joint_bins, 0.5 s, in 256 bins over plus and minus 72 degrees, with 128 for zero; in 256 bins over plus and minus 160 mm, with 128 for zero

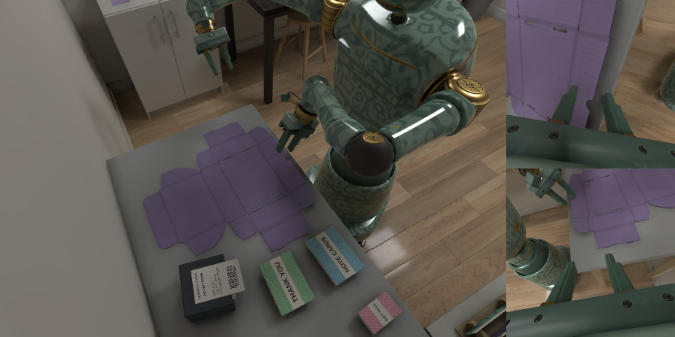R joints 105 73 -88 93 -72 95 -102, 491 -307 157, -2 74 -67, 100 2 -1, 44. L joints 109 12 -104 123 -149 106 -9, 428 8 40, 45 1 -89, -89 0 -45, 39. Torso joints 240. Base. Camera 780 513 799, -24 -52 -82, -89 46 -3

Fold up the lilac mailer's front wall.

128 128 128 128 128 128 128 102 144 109 100 134 109 125 165 77 127 128 128 128
